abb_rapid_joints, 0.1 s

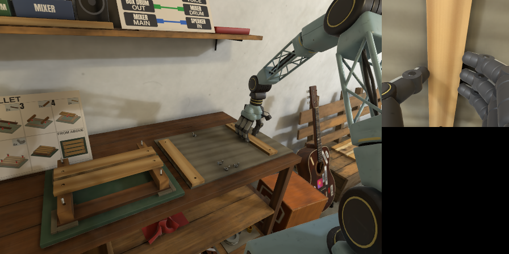R joints 26 39 16 95 -13 47 -104, 747 -169 32, 1 1 -100, -18 98 1, 49, tips 0 -38 175, 30 34 178, 0 34 177, -30 34 178. Torso joints 406. Base. Camera -59 470 546, 84 -32 -45, -33 -94 6
MoveAbsJ [25.5,39.0,16.3,95.3,-13.2,47.4,-104.2], vmax, fine, tool0;
g_MoveTo 48.9;
Set_thumb [0.0,-38.2,175.4];
Set_index [30.3,34.3,177.6];
Set_middle [0.0,34.0,177.5];
Set_ring [-30.3,33.7,177.8];
Set_torso [405.9];
Set_base [0.0,0.0,0.0];

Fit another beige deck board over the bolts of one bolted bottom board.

MoveAbsJ [25.6,38.2,16.6,95.7,-12.9,47.7,-104.2], vmax, fine, tool0;
g_MoveTo 33.9;
Set_thumb [0.0,-5.7,164.5];
Set_index [30.3,16.3,173.7];
Set_middle [0.0,16.0,173.5];
Set_ring [-30.3,15.7,172.8];
